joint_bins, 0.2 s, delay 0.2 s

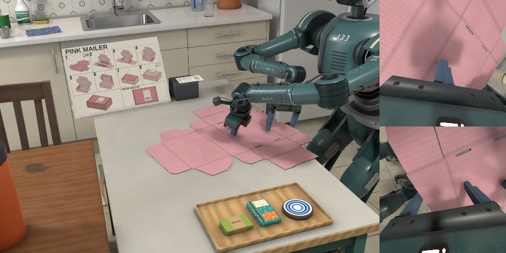R joints 72 13 -92 120 59 -97 8, 319 18 810, 24 2 -97, 96 15 24, 100. L joints 87 25 -102 84 107 -55 1, 500 9 819, -3 -46 -89, -76 -56 32, 0. Torso joints 317. Base. Camera 1000 1309 1515, -22 -87 -43, -96 27 -4

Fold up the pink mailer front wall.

129 135 128 132 127 132 119 230 128 128 128 127 128 128 128 0 128 128 128 128
